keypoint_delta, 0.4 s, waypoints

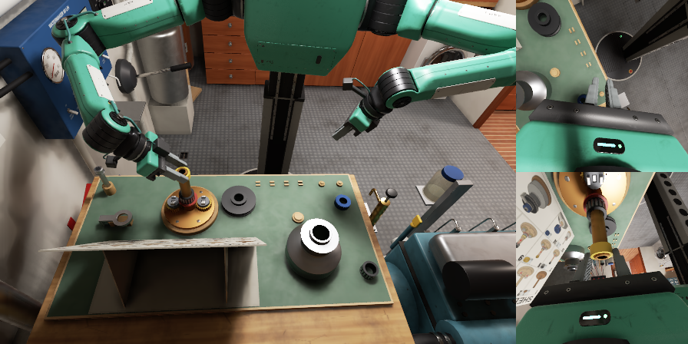R -168 580 487, 62 77 15, -23 0 97, 40. L 270 542 623, -36 90 23, 53 -1 85, 14. Base. Camera 1685, 4 76 65, 100 -6 0

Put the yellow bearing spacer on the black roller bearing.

R501553500497500507501500491 L500500500500500499500500499 B500500500
